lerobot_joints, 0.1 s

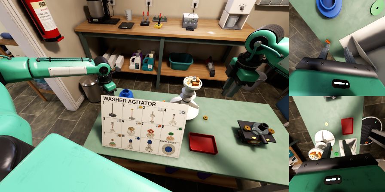R joints 88 34 -76 96 -90 103 137, 603 -145 342, 0 0 -100, -96 -27 0, 37. L joints 92 72 -107 111 86 -76 14, 502 409 168, -1 -1 -100, -43 -90 1, 50. Torso joints 650. Base. Camera 128 32 701, 63 27 -73, 39 -92 0
{"right_j1.pos": 88.3, "right_j2.pos": 33.6, "right_j3.pos": -75.6, "right_j4.pos": 96.1, "right_j5.pos": -90.3, "right_j6.pos": 103.5, "right_j7.pos": 136.7, "right_grip.pos": 34, "left_j1.pos": 92.5, "left_j2.pos": 71.8, "left_j3.pos": -107.3, "left_j4.pos": 111.1, "left_j5.pos": 86.1, "left_j6.pos": -75.9, "left_j7.pos": 14.3, "left_grip.pos": 46, "t1.pos": 650.4, "forward.pos": 0.0, "left.pos": 0.0, "turn_left.pos": 0.0}

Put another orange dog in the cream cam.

{"right_j1.pos": 90.2, "right_j2.pos": 34.0, "right_j3.pos": -78.3, "right_j4.pos": 96.0, "right_j5.pos": -88.7, "right_j6.pos": 101.8, "right_j7.pos": 136.5, "right_grip.pos": 34, "left_j1.pos": 87.7, "left_j2.pos": 73.7, "left_j3.pos": -109.6, "left_j4.pos": 108.7, "left_j5.pos": 82.7, "left_j6.pos": -69.9, "left_j7.pos": -4.3, "left_grip.pos": 46, "t1.pos": 651.8, "forward.pos": 0.0, "left.pos": -0.1, "turn_left.pos": 0.0}
